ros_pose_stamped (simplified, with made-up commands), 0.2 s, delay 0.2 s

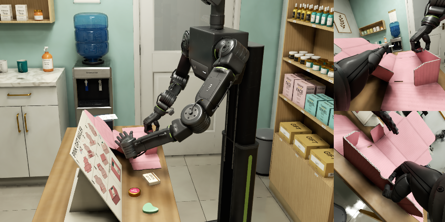R 317 -127 44, -3 1 -100, 100 -3 -3, 0, tips 15 26 90, 17 38 86, 6 38 53, -9 36 47, -18 35 43. L 442 9 52, -41 -54 -73, -33 84 -43, 25, tips 48 -87 62, 23 -121 81, 4 -129 86, -15 -121 82, -34 -103 71. Base. Camera 802 1561 768, -30 -90 -32, -95 31 1
right_pose: {position: {x: 0.3175, y: -0.1272, z: 0.0438}, orientation: {x: -0.716, y: -0.698, z: 0.009, w: 0.013}}
right_gripper: {position: 0.0000}
right_thumb: {thumb_x: 0.0152, thumb_y: 0.0262, thumb_z: 0.0904}
right_index: {index_x: 0.0173, index_y: 0.0381, index_z: 0.0864}
right_middle: {middle_x: 0.0056, middle_y: 0.0379, middle_z: 0.0530}
right_ring: {ring_x: -0.0088, ring_y: 0.0356, ring_z: 0.0468}
right_little: {little_x: -0.0183, little_y: 0.0352, little_z: 0.0425}
left_pose: {position: {x: 0.4416, y: 0.0092, z: 0.0516}, orientation: {x: 0.109, y: -0.925, z: 0.264, w: 0.250}}
left_gripper: {position: 0.0252}
left_thumb: {thumb_x: 0.0475, thumb_y: -0.0870, thumb_z: 0.0623}
left_index: {index_x: 0.0229, index_y: -0.1209, index_z: 0.0812}
left_middle: {middle_x: 0.0036, middle_y: -0.1287, middle_z: 0.0858}
left_ring: {ring_x: -0.0150, ring_y: -0.1212, ring_z: 0.0820}
left_little: {little_x: -0.0335, little_y: -0.1031, little_z: 0.0714}
base: {forward: 0.0000, left: 0.0000, turn_left: 0.000}

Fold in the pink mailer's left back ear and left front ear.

right_pose: {position: {x: 0.3189, y: -0.1294, z: 0.0326}, orientation: {x: -0.717, y: -0.697, z: 0.011, w: 0.009}}
right_thumb: {thumb_x: 0.0164, thumb_y: 0.0443, thumb_z: 0.0794}
right_index: {index_x: 0.0201, index_y: 0.0255, index_z: 0.0785}
right_middle: {middle_x: 0.0056, middle_y: 0.0380, middle_z: 0.0529}
right_ring: {ring_x: -0.0089, ring_y: 0.0358, ring_z: 0.0465}
right_little: {little_x: -0.0177, little_y: 0.0344, little_z: 0.0430}
left_pose: {position: {x: 0.4261, y: 0.0024, z: 0.0323}, orientation: {x: 0.110, y: -0.927, z: 0.273, w: 0.235}}
left_gripper: {position: 0.0244}
left_thumb: {thumb_x: 0.0462, thumb_y: -0.0870, thumb_z: 0.0623}
left_middle: {middle_x: 0.0037, middle_y: -0.1288, middle_z: 0.0856}
left_ring: {ring_x: -0.0151, ring_y: -0.1213, ring_z: 0.0819}
left_little: {little_x: -0.0329, little_y: -0.1029, little_z: 0.0718}
